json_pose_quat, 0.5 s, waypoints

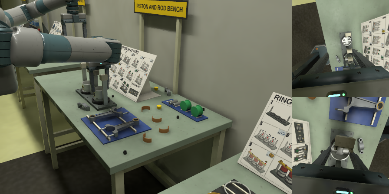R 564 212 96, 0 0 -100, -100 -3 0, 76. L 501 380 329, 0 0 -100, 100 3 0, 100. Base. Camera 54 -1071 604, 50 78 -38, 85 -53 1
{"right": {"position": [0.564, 0.212, 0.096], "rotation": [0.002, -0.716, 0.698, 0.000], "gripper": 0.076}, "left": {"position": [0.501, 0.380, 0.329], "rotation": [0.000, 0.697, 0.717, -0.002], "gripper": 0.100}, "base": [0.000, 0.000, 0.000]}

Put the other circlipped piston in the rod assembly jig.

{"right": {"position": [0.564, 0.212, 0.083], "rotation": [0.002, -0.716, 0.698, 0.004], "gripper": 0.065}, "left": {"position": [0.500, 0.380, 0.329], "rotation": [0.001, 0.699, 0.715, 0.001]}, "base": [-0.001, 0.000, 0.000]}
